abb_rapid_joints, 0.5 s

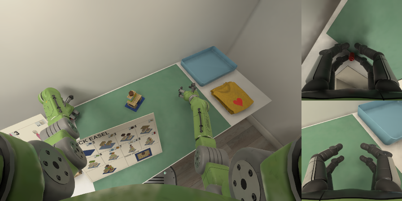R joints 10 -18 52 40 41 -27 57, 637 -243 80, 82 7 -57, 9 -100 0, 43, tips 19 -29 146, 18 29 146, -18 29 146, -18 -29 147. L joints 40 25 17 36 28 -94 58, 465 520 18, 0 0 -100, -33 -94 0, 11, tips 18 13 147, 18 -13 147, -18 -15 147, -18 14 147. Torso joints 798. Base. Head 0 60. Camera 100 2 866, 50 0 -87, 0 -100 0
T_ROB_R: MoveAbsJ [10.5,-17.9,51.9,40.1,40.5,-27.3,56.7], vmax, fine, tool0;
T_ROB_R: g_MoveTo 42.6;
T_ROB_R: Set_thumb [18.5,-29.3,146.2];
T_ROB_R: Set_index [18.4,29.3,146.4];
T_ROB_R: Set_middle [-18.4,29.1,146.4];
T_ROB_R: Set_ring [-18.4,-29.5,147.1];
T_ROB_L: MoveAbsJ [40.1,24.7,17.1,36.4,28.1,-93.6,58.5], vmax, fine, tool0;
T_ROB_L: g_MoveTo 10.5;
T_ROB_L: Set_thumb [18.4,13.3,146.9];
T_ROB_L: Set_index [18.4,-13.2,146.6];
T_ROB_L: Set_middle [-18.4,-14.6,146.8];
T_ROB_L: Set_ring [-18.4,14.4,146.9];
Set_torso [798.3];
Set_base [0.0,0.0,0.0];
Set_head [0.1,60.0];

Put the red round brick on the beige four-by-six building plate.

T_ROB_R: MoveAbsJ [10.5,-18.1,52.2,40.1,40.3,-27.5,57.0], vmax, fine, tool0;
T_ROB_R: g_MoveTo 42.8;
T_ROB_R: Set_index [18.4,29.8,146.3];
T_ROB_R: Set_middle [-18.4,29.0,146.5];
T_ROB_L: MoveAbsJ [40.1,20.1,23.4,42.0,32.2,-103.1,62.6], vmax, fine, tool0;
T_ROB_L: g_MoveTo 10.1;
T_ROB_L: Set_thumb [18.4,13.3,147.0];
T_ROB_L: Set_index [18.4,-13.1,146.6];
T_ROB_L: Set_middle [-18.4,-10.4,145.7];
T_ROB_L: Set_ring [-18.4,11.5,145.8];
Set_torso [797.0];
Set_base [0.0,-0.1,0.0];
